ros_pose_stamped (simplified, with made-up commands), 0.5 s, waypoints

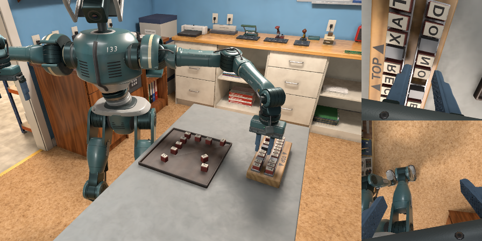R 271 -310 1076, 0 0 -100, 0 -100 0, 110. L 340 657 928, -2 0 -100, -41 -91 0, 32. Base. Camera 1123 431 1488, -86 -8 -50, -9 100 -1
right_pose: {position: {x: 0.2706, y: -0.3096, z: 1.0758}, orientation: {x: 1.000, y: 0.000, z: 0.000, w: 0.000}}
right_gripper: {position: 0.1100}
left_pose: {position: {x: 0.3402, y: 0.6566, z: 0.9280}, orientation: {x: -0.978, y: 0.208, z: 0.009, w: 0.000}}
left_gripper: {position: 0.0319}
base: {forward: 0.0000, left: 0.0000, turn_left: 0.000}

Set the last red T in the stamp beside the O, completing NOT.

right_pose: {position: {x: 0.2706, y: -0.3096, z: 1.0757}, orientation: {x: 1.000, y: 0.000, z: 0.000, w: 0.000}}
left_pose: {position: {x: 0.3118, y: 0.6195, z: 0.9467}, orientation: {x: -0.908, y: 0.418, z: 0.007, w: -0.003}}
base: {forward: -0.0002, left: 0.0001, turn_left: 0.000}
